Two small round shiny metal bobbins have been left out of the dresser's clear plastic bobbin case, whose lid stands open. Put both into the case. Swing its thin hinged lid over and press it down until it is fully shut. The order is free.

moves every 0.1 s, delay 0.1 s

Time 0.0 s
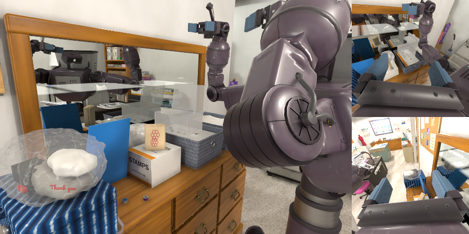C513 R526453506427508433432494573094e565533558 L566470417470512595595511529094e536517320

hold
R502496500e507496503 L502497500e506491491
R504488500500500501500e517486508 L504489500500500501500e518475476
R507478500e525475510 L506479500e528461467
R506472500500500501500e527468510 L505473500500500501500e532457469
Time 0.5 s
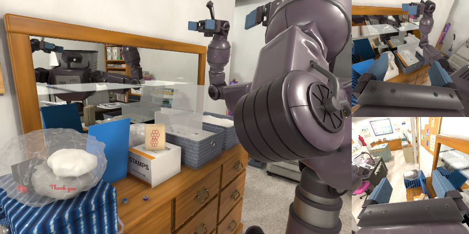C513 R528448506426507433432493573094e570528561 L568465417470512595595512529094e542508313

R501473500e524468508 L501473500e529463475
R496477501e520471506 L496476500e525468480
R495481500e517474505 L496480499e521473484
R497483500500500499500e515477504 L497483499500500499500e518475486
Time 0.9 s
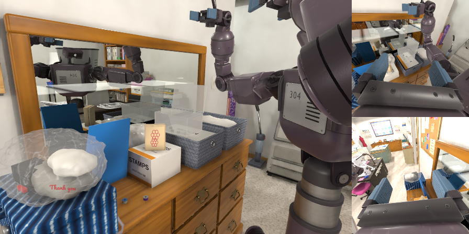C513 R527438506427507432432493573094e579515564 L567455417470512595595512529094e553494304

R498485500e515478504 L498485500e517476487
R497491500e515483504 L497490500e516479487
R497498500e512491504 L498497500e512489490
Re505499502
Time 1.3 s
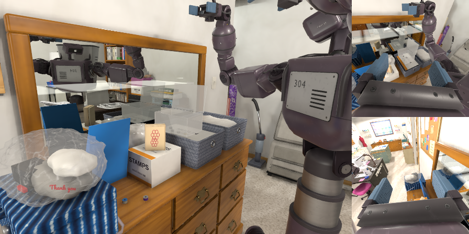C513 R527434506427507432432494573094e585509566 L567451417470512595595512529094e559486299

L498501500
hold
hold
hold
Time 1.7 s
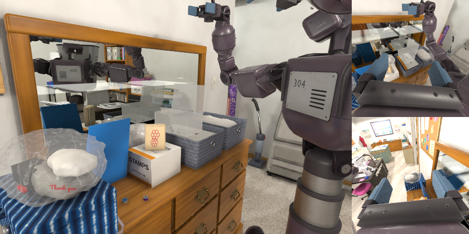C513 R526434506427507432432494573094e585509566 L566451417470512595595512529094e559486299

R498501499500500499500
R493504499499500497500
R491507500498501496500e496502498
R488509499497501495500e493505497
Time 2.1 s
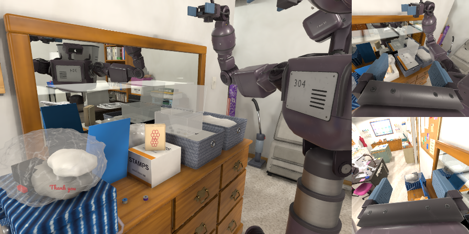C513 R524435506427509433432497573094e585509566 L566451417470512595595512529094e559486299

R483513498496500493500e491507496
R478516497496500491500e491506496
R476519497495501490500e492506496
R474522495495502488500e490507495
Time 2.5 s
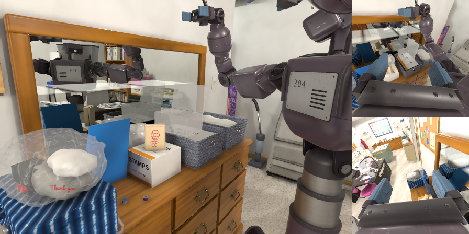C513 R516441505427513432433509574094e581512564 L566451417470512595595511529094e559486299

R471526493494502486500e487508493
R468530491494502485500e486509492
R466534488494502484500e485510491
R465538486494502483500e484510490
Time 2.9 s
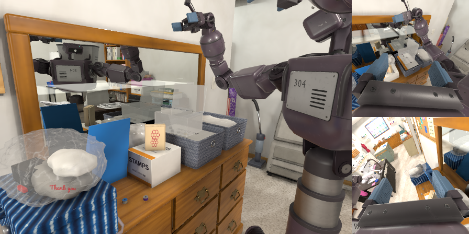C513 R504454501429523433439529574094e575515561 L566451417470512595595511529094e559486299

R464541482494502481500e480511487
R463546479494503480500e480511486
R464549475495503479500e480511485
R466553472496504478500e480510484
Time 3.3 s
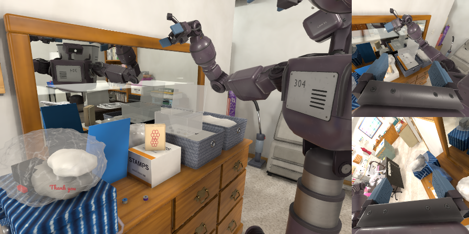C513 R487475491436539433455552573094e568520555 L566451417470512595595512529094e559486299

R468556468497504478500
R470559464498505478500
R473562461499505478500
R477564459501506477500
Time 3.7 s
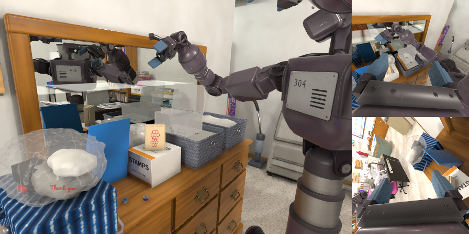C513 R476499476447556436479564574094e559524547 L566451417470512595595512529094e559486299

R482566457503506477500e478508476
R486566455505507479500e478506475
R491567455506507480500e479506474
R495568455507508481500e479506472
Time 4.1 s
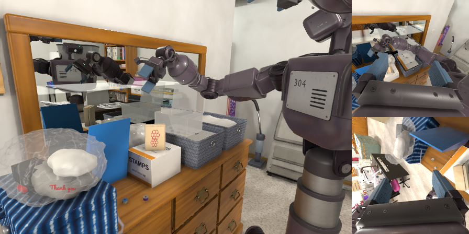C513 R471527458461574445506561579094e550527536 L566451417470512595595512529094e559486299

R499567457509508482500e480505472
R503567458511508483500e480504470
R507565461513509485500e481503469
R510563465514509488500e483502469
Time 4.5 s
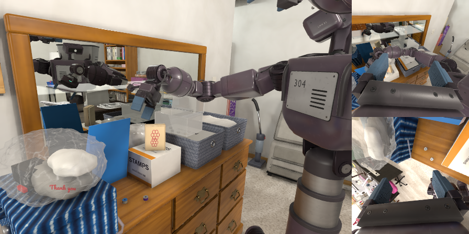C513 R472551443472588460526547585094e542529524 L566451417470512595595512529094e559486299

R512560469515509490500e484502469
R513557474515508493500e485501469
R513554478516508495500e486500469
R514550482517508497500e488498470
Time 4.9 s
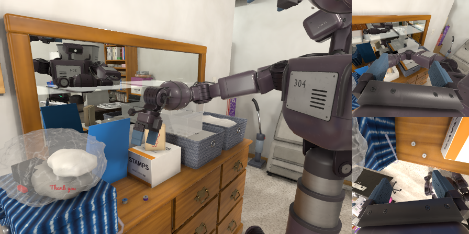C513 R477575432479596483540524588094e536530511 L566451417470512595595511529094e559486299

R514547486517508499500e489498469
R512543491516508501500e490498471
R509538495516507503500e491497472
R508534498516506505500e492497472
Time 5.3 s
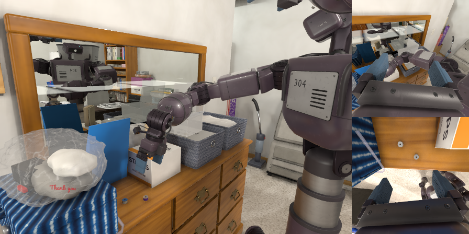C513 R482593428477597509550504586094e532529499 L566451417470512595595511529094e559486299

R506529500515506507500e494496473
R504525503514506509500e495496475
R501521504513506510500e496496477
R499517505512505510500e496496477
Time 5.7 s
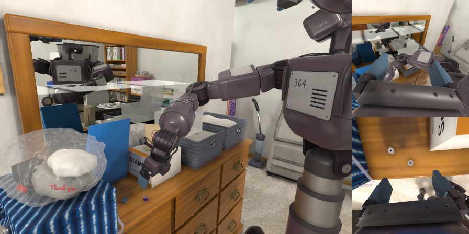C513 R483604429468590530558494582094e529528489 L566451417470512595595512529094e559486299

R497513505511505511500e497496478
R495509506509505512500e497495479
R494506505508504512500e498496481
R493504505507503511500e499496483
